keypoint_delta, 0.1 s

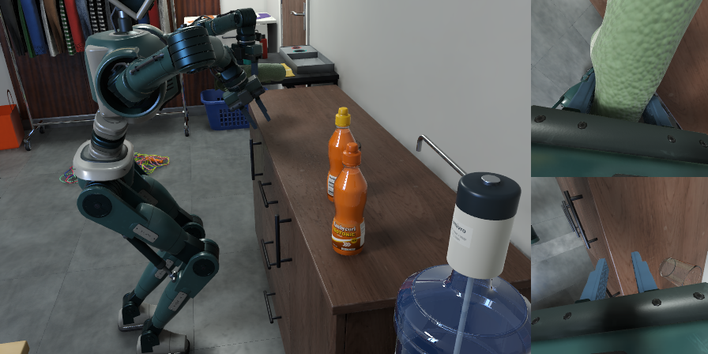R -32 453 1283, 46 89 7, 88 -46 13, 34. L -80 424 1662, -1 100 0, 74 1 -67, 56. Base. Camera 1374, -2 44 90, 100 4 0

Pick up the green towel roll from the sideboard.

R499500499501500501501500501 L499499499497499505506499497 B466470500
